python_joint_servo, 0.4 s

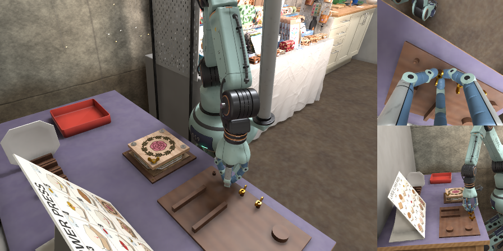R joints -53 17 115 -14 41 -27, 247 340 30, 1 0 -100, 0 100 0, 9, tips 0 -13 146, 9 6 146, -10 7 146. Torso joints 149. Base. Camera 690 650 560, -56 -62 -54, -75 66 1
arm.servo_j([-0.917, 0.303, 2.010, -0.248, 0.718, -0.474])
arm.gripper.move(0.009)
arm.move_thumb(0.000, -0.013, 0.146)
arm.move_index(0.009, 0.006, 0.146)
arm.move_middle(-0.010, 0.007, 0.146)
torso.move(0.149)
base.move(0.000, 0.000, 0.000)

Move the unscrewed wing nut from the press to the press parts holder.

arm.servo_j([-0.916, 0.309, 2.011, -0.250, 0.711, -0.473])
arm.gripper.move(0.000)
arm.move_thumb(0.000, -0.004, 0.142)
arm.move_index(0.001, 0.003, 0.142)
arm.move_middle(0.001, -0.002, 0.140)
